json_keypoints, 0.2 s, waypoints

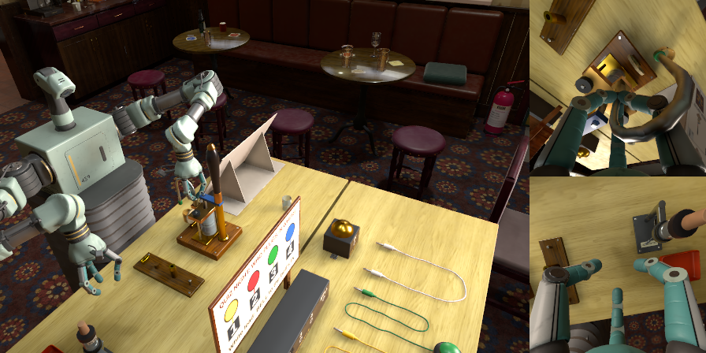R 465 -300 210, 33 -6 -94, -62 -77 -16, 53, tips 0 -34 146, 30 17 147, -30 17 146. L 432 135 193, 15 -9 -98, -96 23 -17, 4, tips 0 9 145, 8 -5 146, -10 -5 145. Base. Camera 1240 -676 1085, -43 68 -59, 86 51 -3
{"right": {"points": [425.9, -292.1, 323.0, 487.7, -271.7, 215.7, 442.2, -327.8, 203.8], "thumb": [0.0, -34.5, 146.1], "index": [29.8, 17.4, 146.8], "middle": [-30.3, 16.9, 146.3]}, "left": {"points": [414.2, 145.8, 311.7, 420.6, 138.1, 191.5, 443.7, 132.7, 195.5], "thumb": [0.0, 9.2, 145.0], "index": [7.7, -5.3, 145.5], "middle": [-10.0, -5.5, 145.3]}, "base": [0.0, 0.0, 0.000]}

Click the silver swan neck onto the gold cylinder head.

{"right": {"points": [426.0, -291.7, 323.0, 487.9, -271.4, 215.7, 442.3, -327.7, 203.8], "index": [29.8, 17.3, 146.9], "middle": [-30.3, 17.1, 146.3]}, "left": {"points": [414.0, 146.3, 314.5, 419.8, 138.7, 194.2, 443.7, 133.1, 198.3], "thumb": [0.0, 10.7, 144.9], "index": [9.3, -5.9, 145.6], "middle": [-11.6, -6.0, 145.4]}, "base": [-0.2, 0.0, 0.000]}
